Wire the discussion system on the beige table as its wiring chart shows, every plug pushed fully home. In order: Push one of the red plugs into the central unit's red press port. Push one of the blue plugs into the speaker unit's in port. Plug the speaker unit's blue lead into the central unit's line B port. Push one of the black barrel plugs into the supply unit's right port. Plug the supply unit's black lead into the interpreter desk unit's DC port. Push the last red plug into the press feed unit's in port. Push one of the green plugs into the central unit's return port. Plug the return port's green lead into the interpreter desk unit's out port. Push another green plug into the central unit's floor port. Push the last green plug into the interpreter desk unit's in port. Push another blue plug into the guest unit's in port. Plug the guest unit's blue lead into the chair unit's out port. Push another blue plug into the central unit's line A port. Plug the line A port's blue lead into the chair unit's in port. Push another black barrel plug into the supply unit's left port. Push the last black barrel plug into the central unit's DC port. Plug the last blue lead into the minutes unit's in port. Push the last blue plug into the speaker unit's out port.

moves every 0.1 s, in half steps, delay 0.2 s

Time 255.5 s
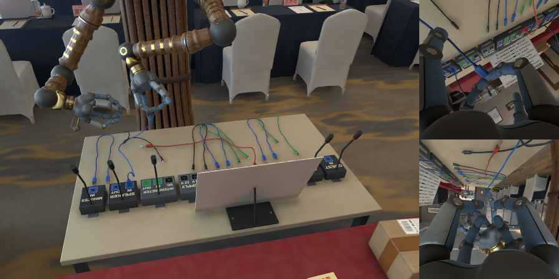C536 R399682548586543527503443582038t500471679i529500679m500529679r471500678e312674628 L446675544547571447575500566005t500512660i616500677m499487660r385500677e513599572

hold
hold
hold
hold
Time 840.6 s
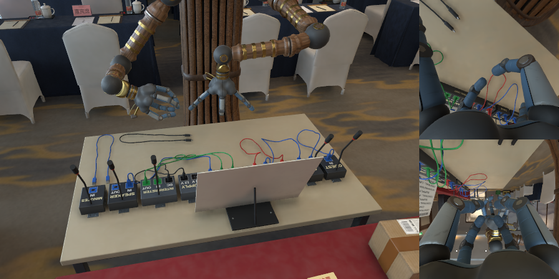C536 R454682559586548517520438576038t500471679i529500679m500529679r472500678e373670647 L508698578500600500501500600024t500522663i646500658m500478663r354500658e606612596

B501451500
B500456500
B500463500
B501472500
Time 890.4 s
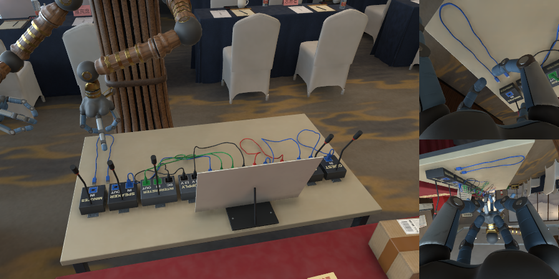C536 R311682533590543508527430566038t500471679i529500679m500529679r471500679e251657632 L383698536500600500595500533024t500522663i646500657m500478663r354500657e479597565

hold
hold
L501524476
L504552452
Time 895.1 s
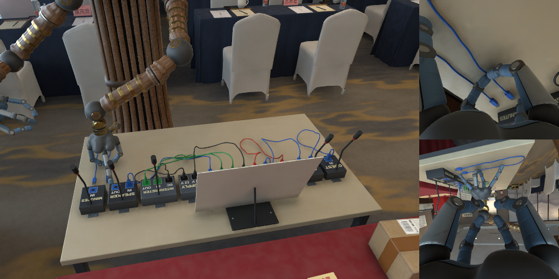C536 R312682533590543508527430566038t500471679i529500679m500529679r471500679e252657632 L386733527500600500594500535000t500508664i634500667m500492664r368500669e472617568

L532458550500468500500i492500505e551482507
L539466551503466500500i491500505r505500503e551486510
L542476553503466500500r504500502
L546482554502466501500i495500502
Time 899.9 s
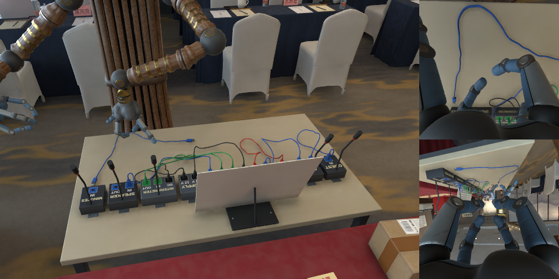C536 R312682533590543508527430566038t500471679i529500679m500529679r471500679e252657632 L405717557500600500557500582023t500522663i646500657m500479663r355500658e501611576

L433512427499536502500e414502473
L434512425499536502500e412500476
L434512425497536500500e410506482
L434512425496536502500e404512486
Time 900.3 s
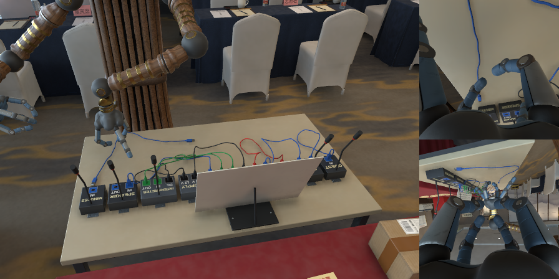C536 R312681533590543508528430566038t500471679i529500679m500529679r471500679e252657632 L389719541500600501578499563023t500522663i646500658m500479663r355500658e482612569

L439512432496532502500e408512491
L464506459497520500500
L491502488
hold
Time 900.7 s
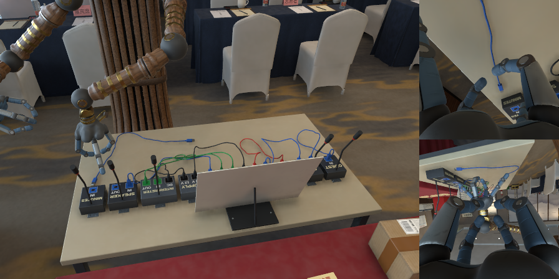C536 R312682533590543508527430566038t500471679i529500679m500529679r471500679e252657632 L374722525500600501592499539023t500522663i646500658m500479663r355500658e462613566

L505498504
hold
hold
L513522503499516502500t500499499m500501499
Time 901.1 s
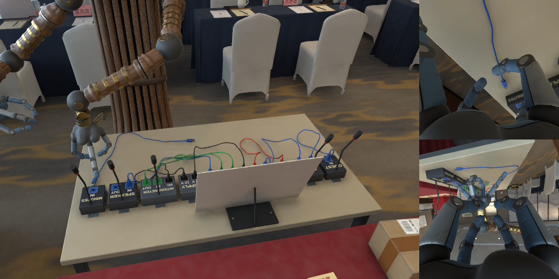C536 R312681533590543508528430566038t500471679i529500679m500529679r471500679e252657632 L373722523501600500593499536023t500522663i646500658m500479663r355500658e460613566

L526546503499532502500t500496497i498500502m500507496r503500502
L530552504500536500500t500499499i499500500m500501499r500500499
L525546504500532500500t500496498i498500502m500506497r503500502
L515540504500518500500t500493496i495500504m500511493r506500505e491520505
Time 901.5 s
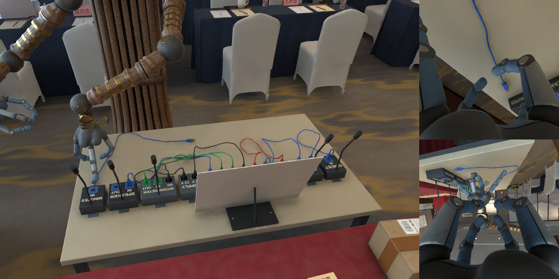C536 R312681533590543508527430566038t500471679i529500679m500529679r471500679e252657632 L376729523500600500598500521018t500519661i645500658m500482661r356500659e462618567

L508534503500506500500t500491494i493500506m500513491r507500506e486516504
L503518502t500503503i504500496m500496504r496500497
Lt500506506m500490508r496500496
L503500502i503500497r495500496
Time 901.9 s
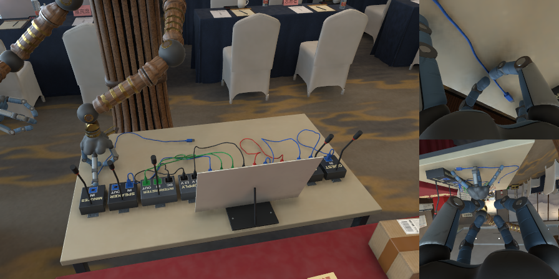C536 R312682533590543508527430566038t500471679i529500679m500529679r471500679e252657632 L379738523500600501600500509000t500512657i639500664m500492654r361500663e461621568

Lt500500502i503500497m500499503r496500497
Lt500497502m500503502r497500498
Lt500496501
Lt500496501m500504501
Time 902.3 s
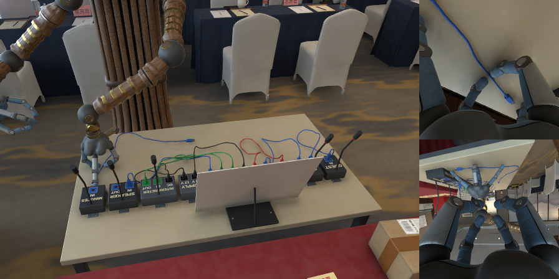C536 R312681533590543508527430566038t500471679i529500679m500529679r471500679e252657632 L379738523500600500600500509013t500517662i644500659m500484662r353500657e461621568

Lt500495500m500505500
Lt500496500
Lt500496501m500504501
Lt500496501m500504501
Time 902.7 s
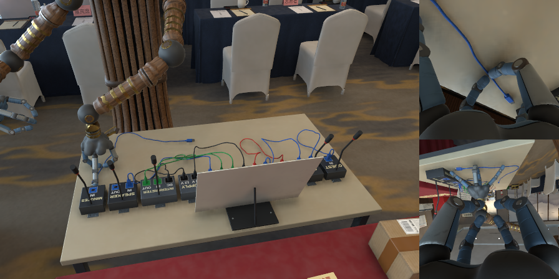C536 R312682533590543508527430566038t500471679i529500679m500529679r471500679e252657632 L379738523500600500600500509001t500510662i646500657m500490662r353500657e461621568

Lt500496500m500505501
Lt500499499m500502499
Lt500494495i497500503m500509493r503500502
Lt500489491i494500505m500516487r506500505
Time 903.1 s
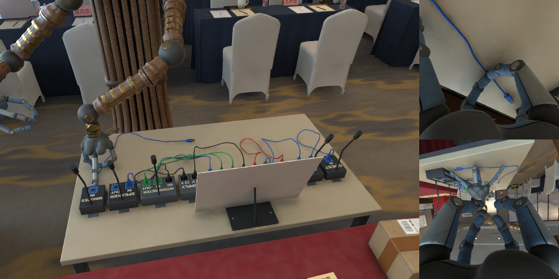C536 R312681533590543508527430566038t500471679i529500679m500529679r471500679e252657632 L379737523500600500600500509000t500508664i646500657m500491664r353500657e462621568

L502500504t500486489i492500506m500521483r507500506
L499488507t500486489i492500506m500520483r508500506
L496472515500498500500i492500506r508500506
L491464524499486502500i492500505r508500506
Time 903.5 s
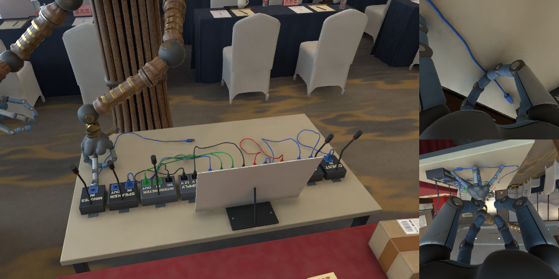C536 R312682533590543508527430566038t500471679i529500679m500529679r471500679e252657632 L379737523500600500600500509000t500507663i639500663m500493663r360500662e462621568

L487466533500474500500i492500505r508500505
L484474543500468500500i492500505r508500505e498490496
L482482549500468500500i493500504r508500505
L480492551500468500500i493500504r508500505
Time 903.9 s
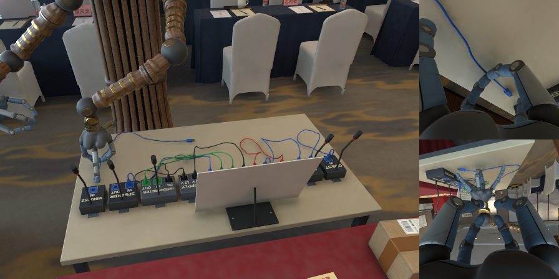C536 R312681533590543508527430566038t500471679i529500679m500529679r471500679e252657632 L376731529500600500597500523000t500507664i629500669m500492663r370500670e465617567

L479498552500466500500i493500504r507500504
L481502554502466501500i494500503e490512503
L483506550502468501500i494500503
L484514549500472500500r502500501
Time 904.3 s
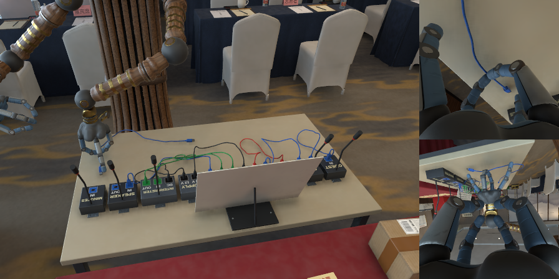C536 R312681533590543508527430566038t500471679i529500679m500529679r471500679e252657632 L372729540500600499588500547000t500507664i621500674m500492663r379500675e465619568

L485518544500480500500
L492512527500490500500t500492492i506500497m500513488r494500497
Lt500501496i516500491m500501495r485500491
Lt500508499i523500486m500492499r476500484
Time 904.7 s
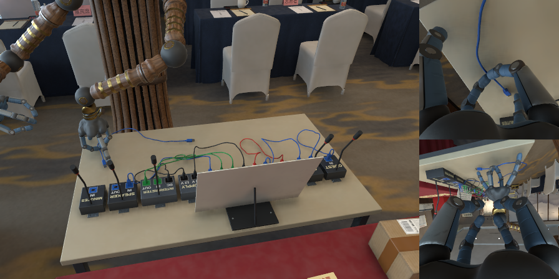C536 R312681533590543508527430566038t500471679i529500679m500529679r471500679e252657632 L368733550500600499578500563000t500507664i617500676m500492663r381500676e463623569

L503498502502500501500t500509500i518500488m500491500r481500486
Li512500491
L502498501500500500500t500502501i508500494r495500496
Lm500499500
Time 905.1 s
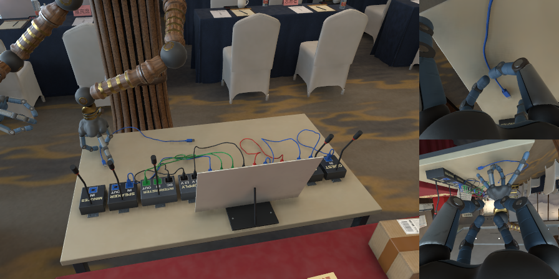C536 R312681533590543508527430566038t500471679i529500679m500529679r471500679e252657632 L368733550500600500577500563011t500516662i639500663m500485662r358500661e464623569

L503494500t500503500i503500498m500497500
L514472483500506500500t500505500m500495500e508478493
L524452463500510500500e516464490
L535456443500512500500e519468492
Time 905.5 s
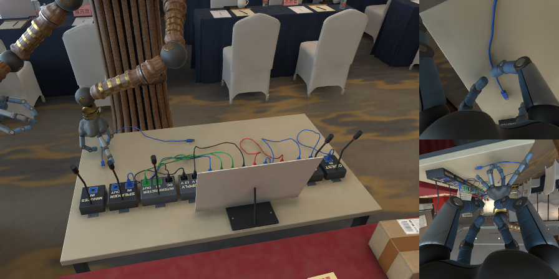C536 R312682533590543508527430566038t500471679i529500679m500529679r471500679e252657632 L369732549500600500578500563017t500518663i646500657m500482662r355500658e464621568

L542470431500512500500e517478495
L549480422500512500500e517484498
L548488423500510500500e511490499
L529492454500506500500
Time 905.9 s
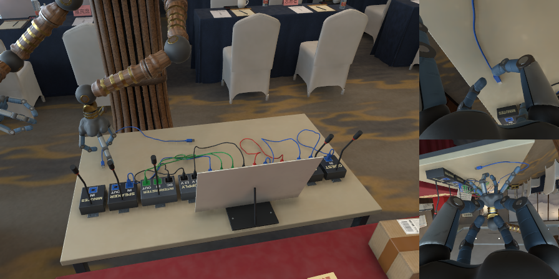C536 R312681533590543508527430566038t500471679i529500679m500529679r471500679e252657632 L377724535500600500583500555023t500521663i646500658m500478663r354500658e470615567

L510494487
hold
hold
L498526493498508499500
